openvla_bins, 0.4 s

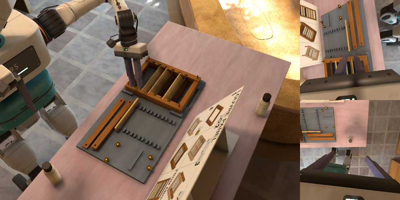R -383 62 840, 3 61 79, -64 62 -45, 128. L -55 -65 1222, 13 87 47, -82 -17 55, 26. Base. Camera 1023, -3 -61 -79

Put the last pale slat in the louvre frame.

128 128 128 128 128 128 255 107 176 92 138 92 161 51 128 128 128
